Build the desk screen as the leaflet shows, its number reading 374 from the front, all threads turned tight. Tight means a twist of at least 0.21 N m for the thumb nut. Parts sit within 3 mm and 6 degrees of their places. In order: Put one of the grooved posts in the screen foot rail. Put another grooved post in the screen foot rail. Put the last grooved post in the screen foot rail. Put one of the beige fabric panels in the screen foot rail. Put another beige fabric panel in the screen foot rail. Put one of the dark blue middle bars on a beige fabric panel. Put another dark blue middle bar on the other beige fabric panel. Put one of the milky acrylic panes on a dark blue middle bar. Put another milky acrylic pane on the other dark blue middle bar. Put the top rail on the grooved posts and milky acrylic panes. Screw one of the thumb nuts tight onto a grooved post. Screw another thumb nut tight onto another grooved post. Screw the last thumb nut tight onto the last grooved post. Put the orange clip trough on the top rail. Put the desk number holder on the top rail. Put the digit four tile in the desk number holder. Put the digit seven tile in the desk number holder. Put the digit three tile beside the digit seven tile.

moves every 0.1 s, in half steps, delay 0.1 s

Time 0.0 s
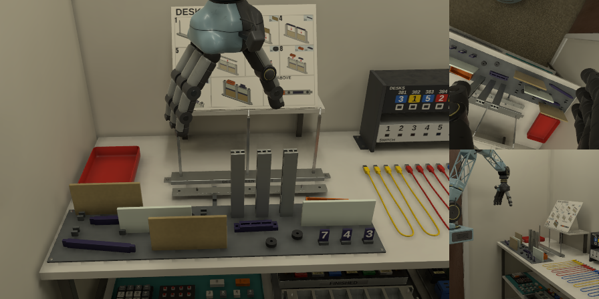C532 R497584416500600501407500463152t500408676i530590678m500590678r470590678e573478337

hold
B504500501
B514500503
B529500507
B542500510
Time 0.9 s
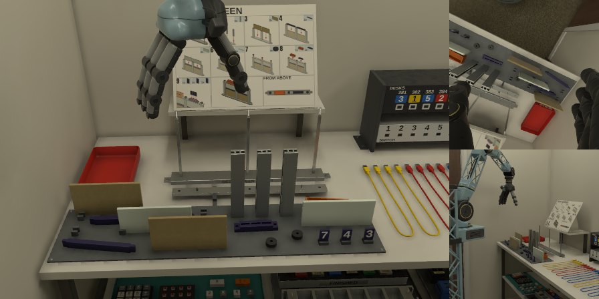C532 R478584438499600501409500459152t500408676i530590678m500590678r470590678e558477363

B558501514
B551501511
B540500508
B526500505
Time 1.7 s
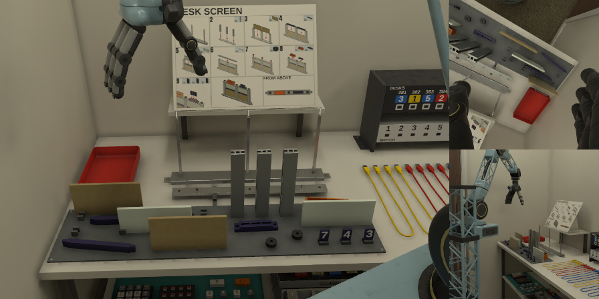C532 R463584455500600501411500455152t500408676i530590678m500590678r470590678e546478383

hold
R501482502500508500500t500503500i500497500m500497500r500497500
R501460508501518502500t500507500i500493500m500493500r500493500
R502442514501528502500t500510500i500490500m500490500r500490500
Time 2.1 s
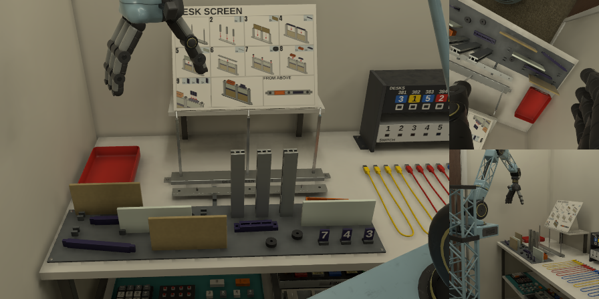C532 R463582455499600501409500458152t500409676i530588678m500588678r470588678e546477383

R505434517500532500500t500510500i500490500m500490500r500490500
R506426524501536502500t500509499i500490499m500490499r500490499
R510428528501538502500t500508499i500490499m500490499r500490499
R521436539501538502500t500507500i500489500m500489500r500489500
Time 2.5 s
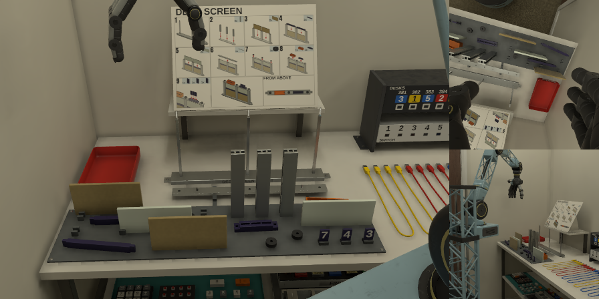C532 R464568459498600502402498482130t500421676i530575678m500575678r470575678e547476380

R528452547501536502500t500506500i500489500m500489500r500489500
R538480554501536502500t500507500i500489500m500489500r500489500
R546510552500538500500t500508500i500489500m500489500r500489500
R546536548500538500500t500508499i500489500m500489500r500489500
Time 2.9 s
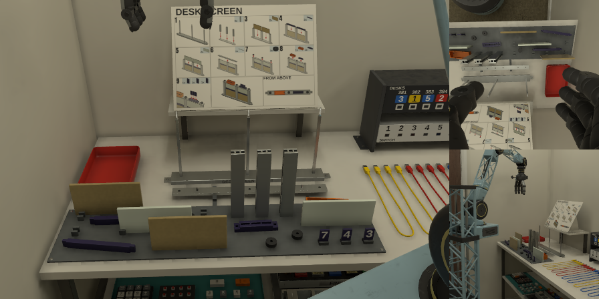C532 R472561470497600503401497512107t500430676i530560678m500560678r470560678e548477382

R545550540503538501500t500509499i500488500m500488500r500488500
R542560532503538501500t500509500i500488500m500488500r500488500
R539562527503536501500t500510500i500488500m500488500r500488500
R538566523501536502500t500510500i500488500m500488500r500488500
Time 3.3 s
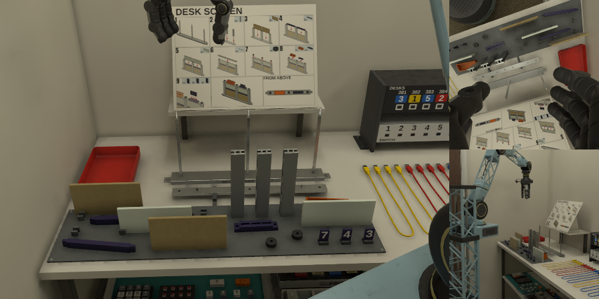C532 R480573478497600504408496539084t500439676i530547678m500547678r470547678e549477385

R537568521501538502500t500511500i500488500m500488500r500488500
R536568520503538501500t500510500i500488500m500488500r500488500
R535570516503536501500t500511500i500490500m500490500r500490500
R533570512503536501500t500511500i500495500m500495500r500495500
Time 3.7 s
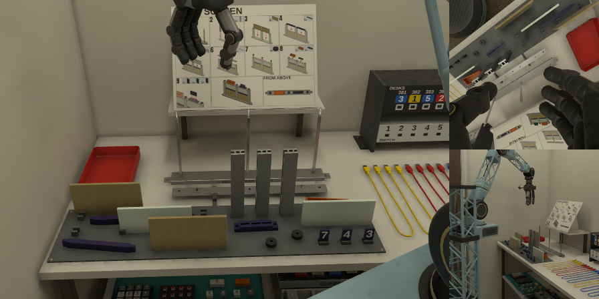C532 R487585482497600505420495560062t500449676i530534678m500534678r470534678e548478387

R534570510503538501500t500512500i500497500m500497500r500497500
R532570508501538502500t500512500
R533572506501538502500t500508500i500499500m500499500r500499500
R534572503503538501500t500506498i500495499m500495499r500495499
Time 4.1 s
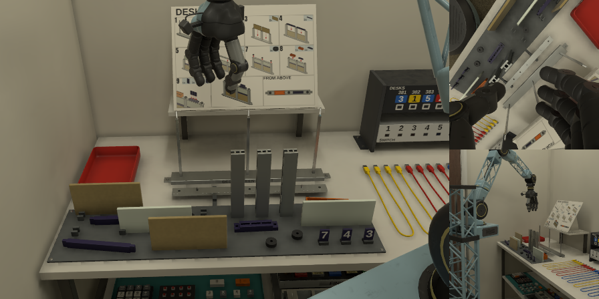C532 R494600484498600506439494579045t500462676i530530678m500530678r470530678e547480389

R532572500503536501500t500501500i500499500m500499500r500499500
R530572494501536502500t500503500
R528574490501538502500t500505500i500498500m500498500r500498500
R524574484503538501500t500514497i500494499m500494499r500494499
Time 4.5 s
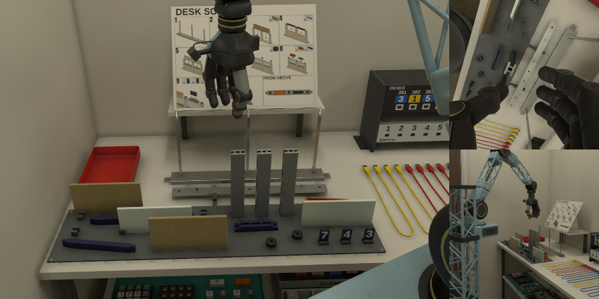C532 R500616484498600507463492593039t500465676i530529678m500529678r470529678e545482393

R517572478503536501500t500501500i500501500m500501500r500501500
R510568478503534501500t500499501
R505560481501530502500
R500546485501524502500
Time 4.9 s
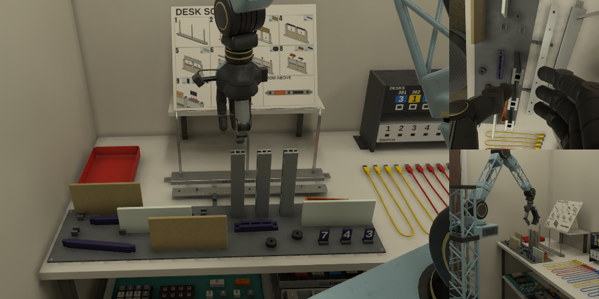C532 R504631480499600509488491599034t500470675i530528678m500528678r470528678e540485395

R498532490500516500500
R498514496
R499504498500502500500
hold
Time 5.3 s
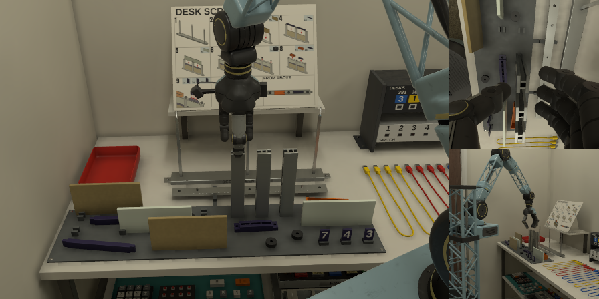C532 R503637478500600509498491600037t500469676i530529678m500529678r470529678e537487397

hold
R500512500t500502499i500499500m500499500r500499500
R502524499t500501499i500501500m500501500r500501500
R503534501501500502500t500507499i500498500m500498500r500498500
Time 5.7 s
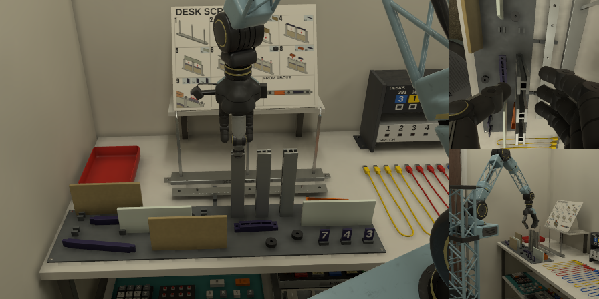C532 R503638478500600509498491600036t500469676i530529678m500529678r470529678e536487397

R503536501t500501500i500499500m500499500r500499500
R502532499i500499500m500500501r500500501
R501526497t500508498i500495499m500495499r500495499
Rt500500501i500499500m500499500r500499500
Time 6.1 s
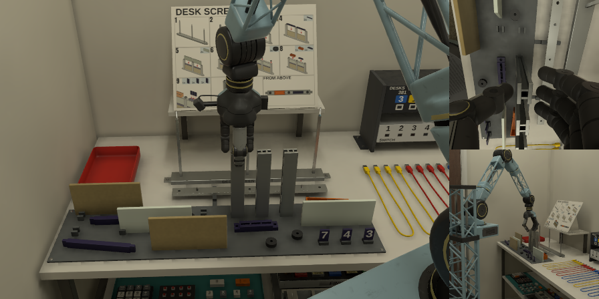C532 R504646478499600509498491600032t500472675i530527678m500528678r470528678e534491401

R500504500t500501500m500499500r500499500
Rt500497501i500500501m500500501r500500501
hold
Rt500501500m500499500r500499500
Rt500505500i500496500m500495500r500495500
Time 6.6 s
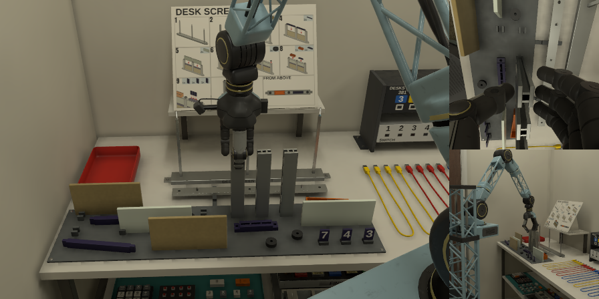C532 R503646478499600510498490600029t500473675i530526678m500526678r470526678e534491402

Rt500508501i500493500m500492500r500492500
Rt500509501i500490500m500489500r500489500
Rt500504500i500495500m500494500r500494500
Rt500499500i500494500m500500499r500495500
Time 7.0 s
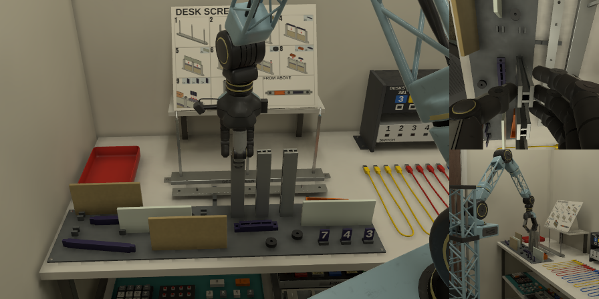C532 R503646478499600510498490600018t500479677i530519678m500521679r470518678e534491402

Rt500506498i500498499m500495498r500498499
Rt500515494i500495497m500491496r500494497
Rt500522491i500492496m500486496r500491496
Rt500521491i500492497m500485495
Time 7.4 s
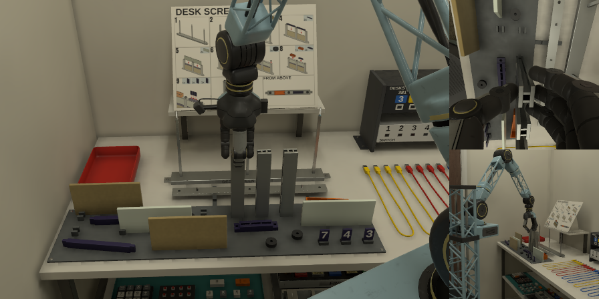C532 R503646478499600510498490600017t500481676i530514676m500522679r470513677e534491402

R500496500m500482494
R500484500m500480493r500497499
R500470500t500514494m500481494r500499500
R499450503t500513494i500501500m500483495
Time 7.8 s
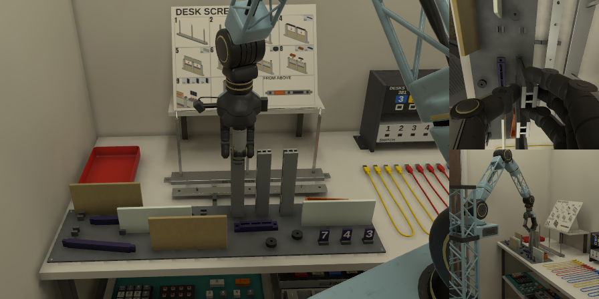C532 R503643478499600510498490599016t500485675i530507674m500524679r470506674e535489400

R496436506t500511495i500502501m500484495r500501501
R482424520t500510496r500502501
R467418535t500509497i500502501m500481494
R452418550
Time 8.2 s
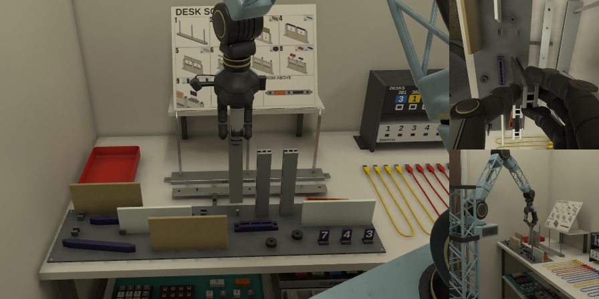C532 R500628482499600510498490600016t500484675i530509675m500524680r470508675e537486395

R445420555t500508497i500502501m500482494r500502501
R442422554m500484495
R442420554t500508497m500486496
R440422553r500501500
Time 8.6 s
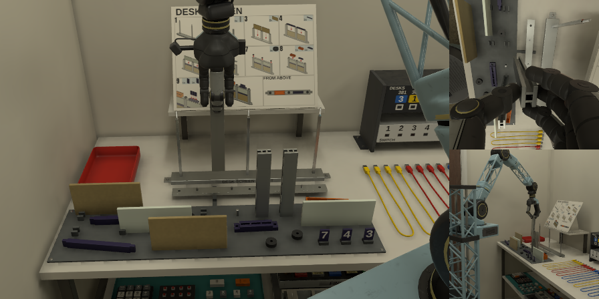C532 R490614492499600509498491600016t500484676i530510676m500524680r470509676e536487396

R441422555t500507497i500501500m500485495r500501500
R441424557
R442426559t500506498i500501501m500484495
R441434561t500507497
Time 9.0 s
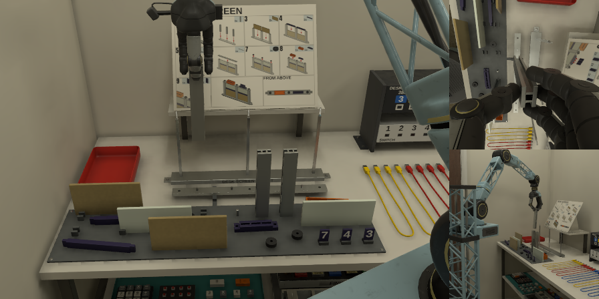C532 R477597503499600509498491600016t500483676i530511676m500523680r470510676e531491400

R442444563t500508497
R450462562
R461480557
R474496546
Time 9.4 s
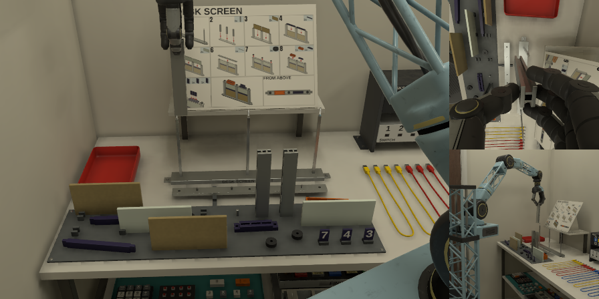C532 R466587516499600509498491600016t500483676i530512677m500523680r470510676e524501409

R484504530
R493504514t500507497r500501500
hold
hold
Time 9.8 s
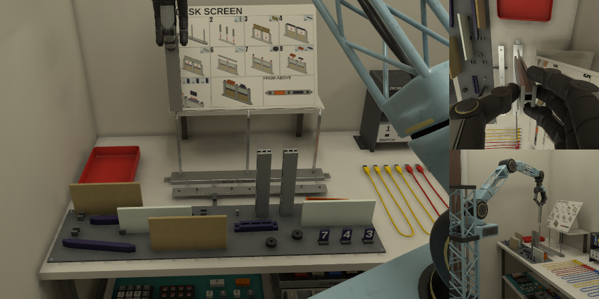C532 R463587522499600509498491600016t500483676i530512677m500523680r470510676e521509415

hold
R500500500
R500504500t500510497i500499499m500485495r500499500
R500508500
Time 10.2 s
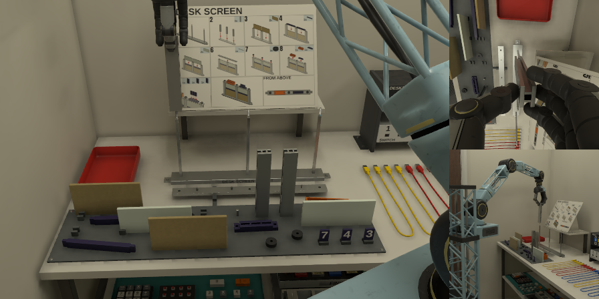C532 R463587521499600509498490600016t500482676i530512677m500522680r470511676e521508415

R500510500
R500510500
R500510500t500508496i500501500m500487495
R500510500
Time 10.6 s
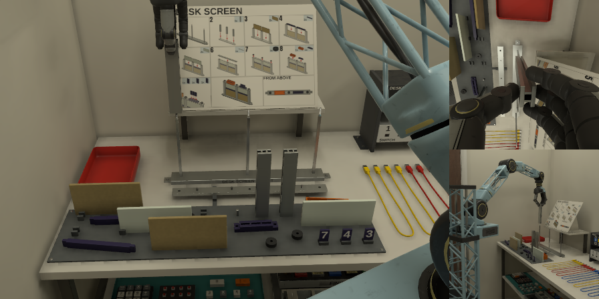C532 R463590522499600510498490600016t500482676i530511676m500522680r470510676e521509416

R502510499t500507497r500501500
R502508499t500508497m500485495
Rt500511497i500499500m500484495r500499500
Rt500512496i500498500
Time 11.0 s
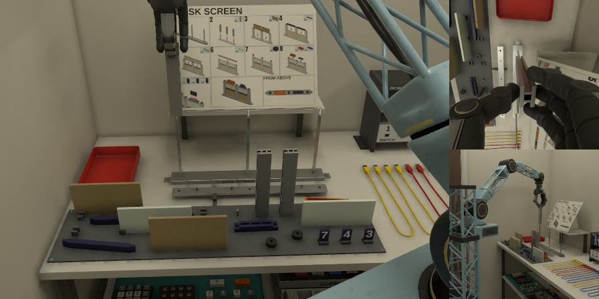C532 R463592522499600509498491600016t500482676i530511676m500522679r470511676e521509416

Rm500483494r500498499
Rt500511496i500499500m500484495
R500506500t500508497i500501500m500486495r500501500
R500518500t500507497
R499532498i500502500r500502501
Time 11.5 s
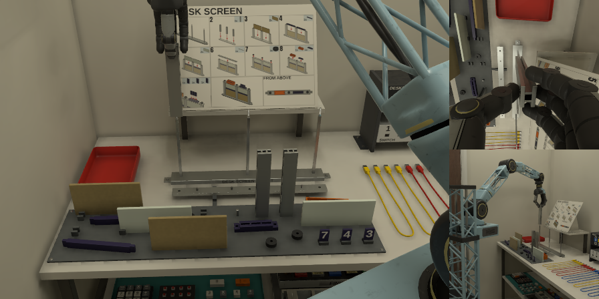C532 R463593522499600510498490600016t500483676i530510676m500523680r470509675e521509416

R499540498t500506498i500502501
R501552497m500485495
R502566499t500508497i500500501
R502578499i500499500m500485495
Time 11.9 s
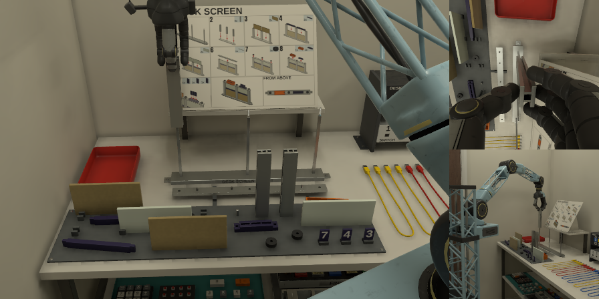C532 R463602521499600509498490600017t500482676i530512677m500522679r470510676e520511417

R500584500
R501586497m500486495
R501584497
R501584497
